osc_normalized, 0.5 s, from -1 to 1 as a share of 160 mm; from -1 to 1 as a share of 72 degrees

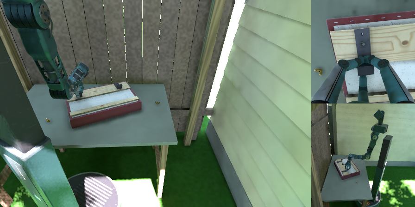R 371 242 106, 13 13 -98, 35 -93 -8, 0, tips 0 -4 152, 7 4 152, -10 6 151. Base. Camera -319 -678 819, 73 35 -59, 46 -89 5

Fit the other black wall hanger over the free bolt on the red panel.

[0.000, 0.000, 0.000, 0.000, 0.000, 0.000, 0.99, 0.000, -0.138, 0.089, 0.169, 0.095, 0.135, -0.152, 0.092, 0.103, 0.000, 0.000, 0.000]
